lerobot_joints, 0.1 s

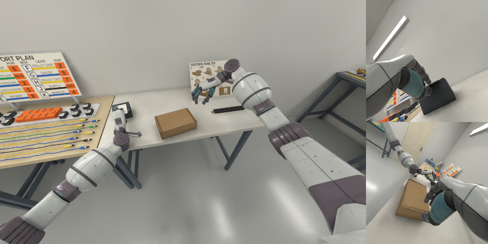R joints 74 32 -34 69 98 -90 -68, 801 -197 1025, 0 26 -97, -1 97 26, 31, tips 22 32 153, 30 84 155, 6 84 155. L joints 43 39 -43 92 -62 -52 104, 858 332 928, 86 26 -44, -42 -14 -90, 8, tips 21 -43 153, 30 -71 155, 6 -72 155. Torso joints 509. Base. Head -7 45. Camera 177 -10 1481, 70 -9 -71, -12 -99 0
{"right_j1.pos": 73.6, "right_j2.pos": 32.3, "right_j3.pos": -33.7, "right_j4.pos": 68.8, "right_j5.pos": 98.0, "right_j6.pos": -90.0, "right_j7.pos": -68.0, "right_grip.pos": 26, "right_thumb_x.pos": 21.6, "right_thumb_y.pos": 32.3, "right_thumb_z.pos": 153.5, "right_index_x.pos": 30.0, "right_index_y.pos": 83.8, "right_index_z.pos": 154.7, "right_middle_x.pos": 5.5, "right_middle_y.pos": 84.0, "right_middle_z.pos": 154.5, "left_j1.pos": 43.4, "left_j2.pos": 39.3, "left_j3.pos": -42.7, "left_j4.pos": 91.6, "left_j5.pos": -61.9, "left_j6.pos": -52.1, "left_j7.pos": 104.3, "left_grip.pos": 7, "left_thumb_x.pos": 21.4, "left_thumb_y.pos": -43.2, "left_thumb_z.pos": 153.5, "left_index_x.pos": 29.5, "left_index_y.pos": -71.0, "left_index_z.pos": 155.3, "left_middle_x.pos": 5.9, "left_middle_y.pos": -72.2, "left_middle_z.pos": 154.9, "t1.pos": 508.5, "forward.pos": 0.0, "left.pos": 0.0, "turn_left.pos": 0.0, "pan.pos": -6.9, "tilt.pos": 45.0}

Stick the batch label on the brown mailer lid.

{"right_j1.pos": 73.6, "right_j2.pos": 32.2, "right_j3.pos": -33.7, "right_j4.pos": 68.7, "right_j5.pos": 98.0, "right_j6.pos": -90.0, "right_j7.pos": -68.1, "right_grip.pos": 27, "right_thumb_x.pos": 21.8, "right_thumb_y.pos": 32.0, "right_thumb_z.pos": 153.8, "right_index_x.pos": 30.0, "right_index_y.pos": 84.1, "right_index_z.pos": 154.7, "right_middle_x.pos": 5.6, "right_middle_y.pos": 84.2, "right_middle_z.pos": 154.6, "left_j1.pos": 43.4, "left_j2.pos": 39.3, "left_j3.pos": -42.7, "left_j4.pos": 91.5, "left_j5.pos": -61.9, "left_j6.pos": -52.0, "left_j7.pos": 104.3, "left_grip.pos": 0, "left_thumb_x.pos": 21.4, "left_thumb_y.pos": -48.2, "left_thumb_z.pos": 153.5, "left_index_x.pos": 29.5, "left_index_y.pos": -64.0, "left_index_z.pos": 155.3, "left_middle_x.pos": 5.8, "left_middle_y.pos": -66.2, "left_middle_z.pos": 154.9, "t1.pos": 508.5, "forward.pos": 0.0, "left.pos": 0.0, "turn_left.pos": 0.0, "pan.pos": -6.9, "tilt.pos": 45.0}
